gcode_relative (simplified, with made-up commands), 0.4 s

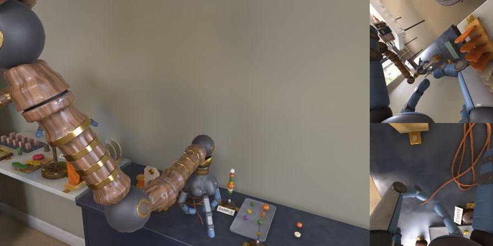R 635 -373 22, 0 0 -100, 72 -69 0, 28, tips 0 -23 163, 145 0 158, 0 24 163, -146 0 157. L 510 172 266, -5 -78 -62, -16 62 -77, 18, tips 0 19 163, 146 0 157, 0 -19 163, -146 0 158. Base. Camera -229 -818 746, 80 49 -35, 53 -85 3

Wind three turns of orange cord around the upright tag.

T1 G91 G1 X1.2 Y-2.6 Z-17.7 A0.0 B0.0 C0.0 S13.9
T1 M100 (thumb) 0.0 5.8 0.0
T1 M100 (middle) 0.0 -5.2 0.1
T2 G91 G1 X0.0 Y0.0 Z0.0 A0.0 B0.0 C0.0 S17.6
